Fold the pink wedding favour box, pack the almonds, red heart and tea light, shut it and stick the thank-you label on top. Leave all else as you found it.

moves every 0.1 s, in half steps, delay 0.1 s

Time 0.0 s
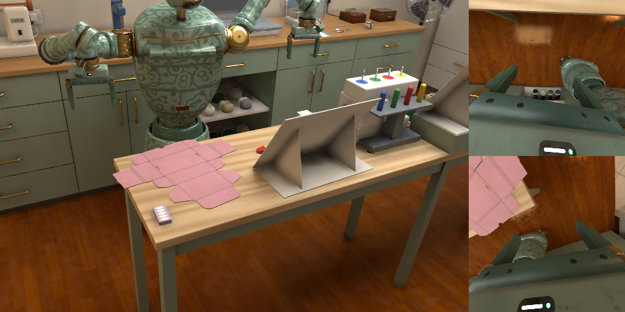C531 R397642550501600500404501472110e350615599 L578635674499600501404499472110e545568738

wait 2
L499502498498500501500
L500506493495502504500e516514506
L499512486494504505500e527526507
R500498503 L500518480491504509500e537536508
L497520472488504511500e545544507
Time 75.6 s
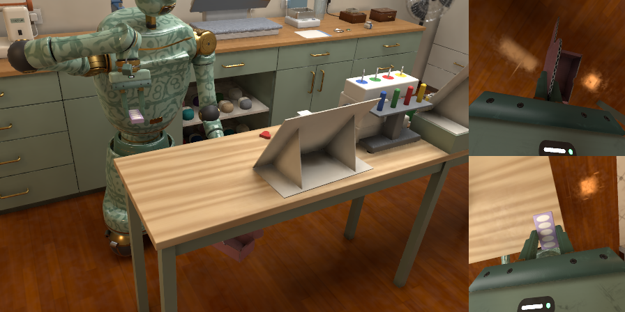C531 R434638528511597477409500458036e357600537 L522793603527594479439500421003e482702669

hold
hold
L504472536500530500500
L507446571500562500500
R500496503500500500500 L506432587498578501500
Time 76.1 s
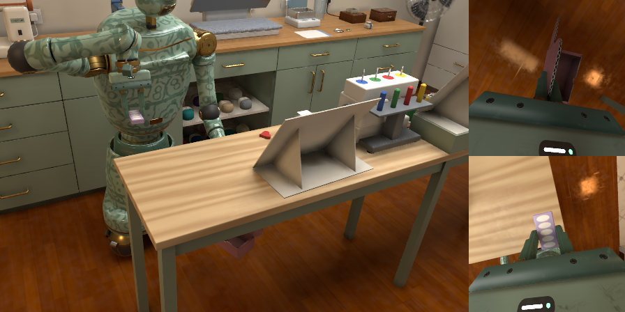C531 R434638528511597477410500457036e357599537 L523788610522594475424501435003e484703682

L505432585500578500500
L504434584501578502500
L503434586501580502500
L503434586500578503500
L504432588500576503500
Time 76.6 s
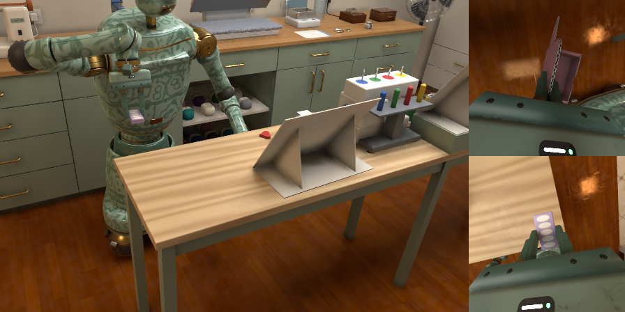C531 R434637528511597477410500457036e357599537 L524772630503594466400501493003e499693709

L509430585501574502500
L512426578500570500500
L514416557500552500500
L515404531501534502500
L505394506501522502500
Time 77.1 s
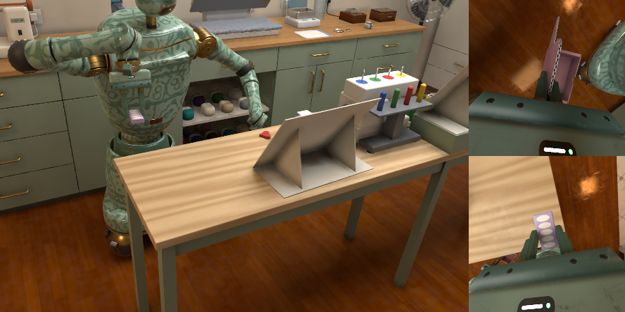C531 R434637528511597477409500457036e357599537 L528750649484594471413500549003e524662727

L493388487500518500500
L486386478500516500500
L487384475500514503500
L487384475500514503500
L488384477500516500500
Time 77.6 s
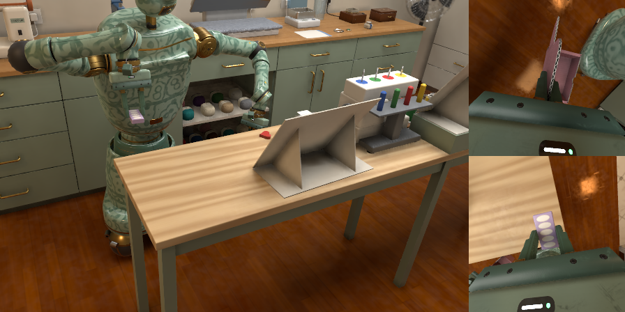C531 R434637528511597477409500457036e357599537 L526721645479594473420500561003e535641726

L486384478500516500500
L486384478500514500500
L485384476498514501500
L487386475500514503500
L488386477500514503500
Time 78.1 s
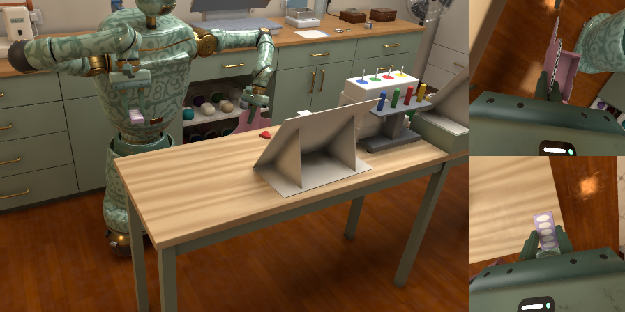C531 R434637528511597477410500457035e357599537 L523691638476594476429500570003e538631724

L489386478500514500500
L486384478500514500500
L486384473498514501500
L481394467498512501500
L473402455500508500500
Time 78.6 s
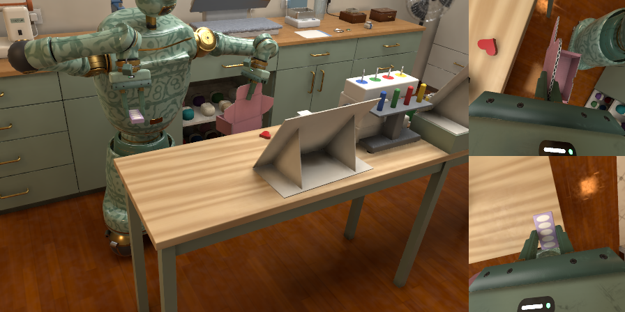C531 R434637528511597477409500457035e357599537 L520662632473594479438500579003e544639709

R498500501 L463412438
L456422426498498501500
L452426423
L452428423498498501500
L459438416498498501500e497448396
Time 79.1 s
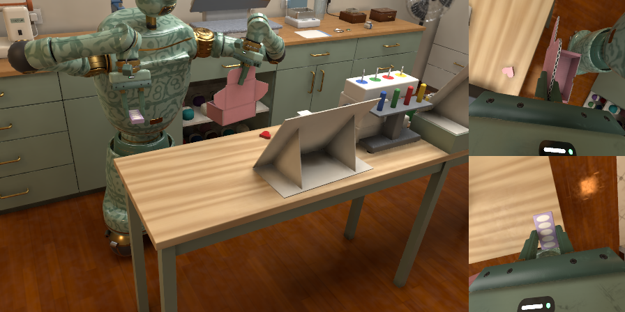C531 R434638528511597477409500458035e357599537 L509641613473594480439500579003e550630678

L468454407498498501500e488456401
L478480400e481482402
L485504390
L490518387
L490520387
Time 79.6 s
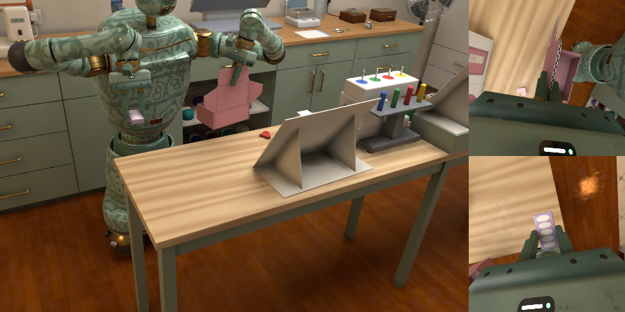C531 R434638528511597477409500457035e357600537 L503637586473594480438499579003e545625652

L488520388
L490520387497502500500e443520408
L491520385
L492518393
L494512433
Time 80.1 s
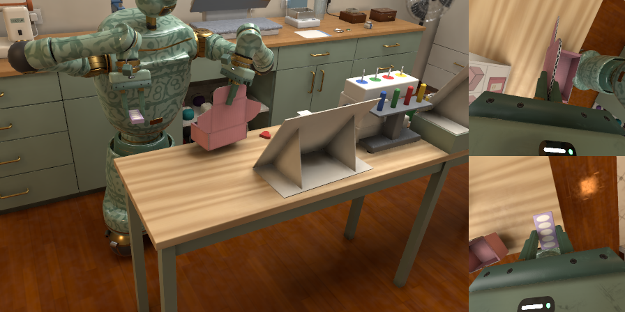C531 R434638528511597477409500457035e357600537 L500642559473594480439499579003e533627633

L500506476
hold
hold
hold
L498500501
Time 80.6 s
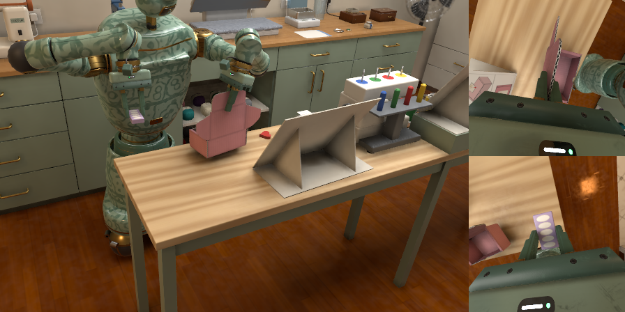C531 R434638528511597477410500457035e357600537 L500643553473594479439500579003e528628626

hold
hold
L498500501
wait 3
L500510503
L500524503
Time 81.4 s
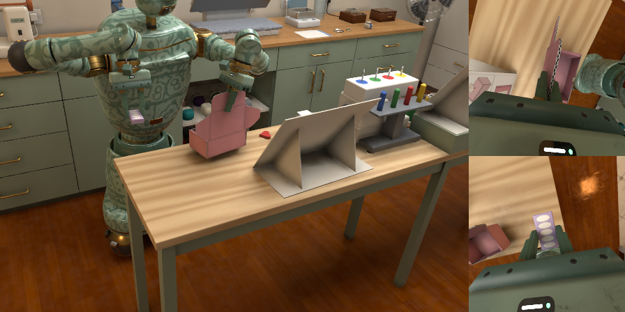C531 R434638528511597477409500457035e357600537 L500643553473594479439500579003e528628626

L501530502
L500528500
L498516501
L498506501500500500540
L498500501500500500540
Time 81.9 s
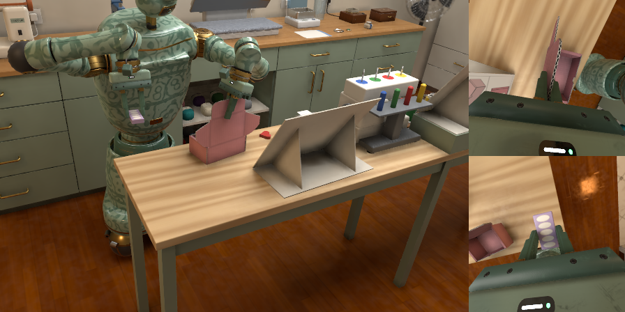C531 R434638528511597477409500457035e357600537 L500650553473594479439500579003e528633627

L498500501500500500533
hold
hold
hold
R505500506 L501492502
R533516525503494500500 L510462510
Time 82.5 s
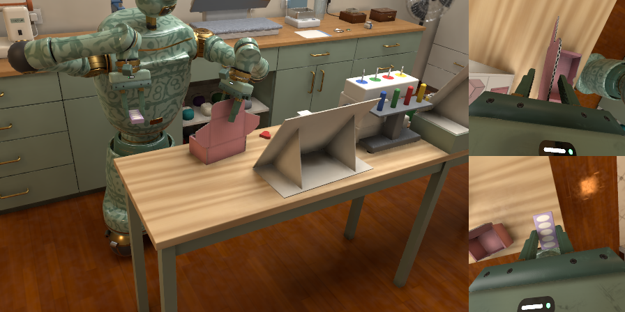C531 R434638528511597477409500458035e357600537 L500650553473594479439500579047e528633627

R561534547504488502500 L522432521
R578542560502484503500 L546424536501494502500
R582542562503484500500 L563434550504486505500e536454543
R582542562503484500500 L572452562507474503500e541466557
R579544562503486500500 L571472567510462500503
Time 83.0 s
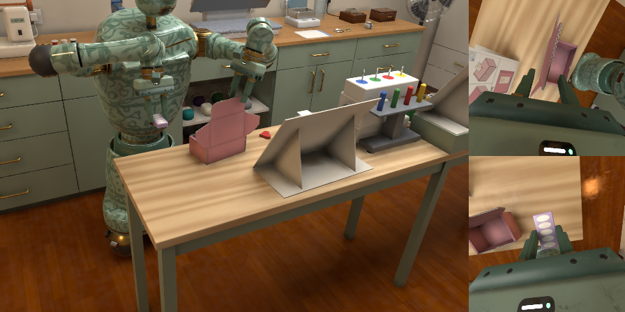C531 R453648542511598481416499446035e377601534 L512634563474594479431497572047e536621636

R578544560503486500500 L568502574513444498500
R581542558504486499500 L566530581516426496508
R587544548506490501500 L561546582517418493500
R590544539504496502500 L556554578515420494507e532508583
R592544535504500502500 L541572564509426496500
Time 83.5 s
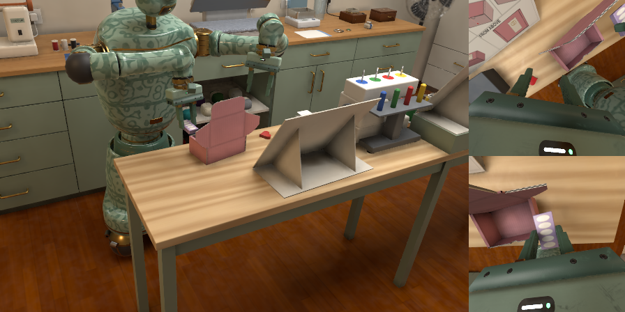C531 R472659555511598486421500439035e397605535 L528640581490597479403495523063e545618655

R587542531504500502500 L527592552505430496500
R554526520 L520600545502434496500
L519602543502436496505
R500498500 L518600542499436496500
L516594540499440496500
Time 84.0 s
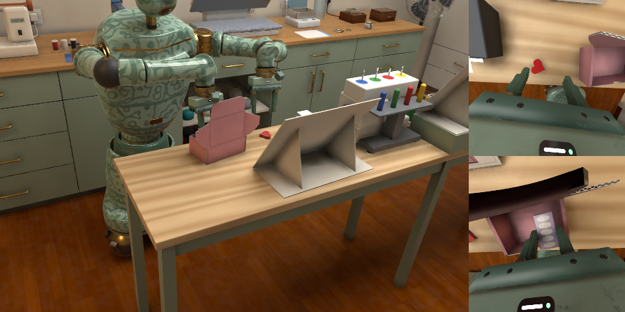C531 R487666560510599488421500439035e414610541 L536667595508598481410499456068e550629675

L512560526500462497500
hold
hold
hold
R500498500 L498498501
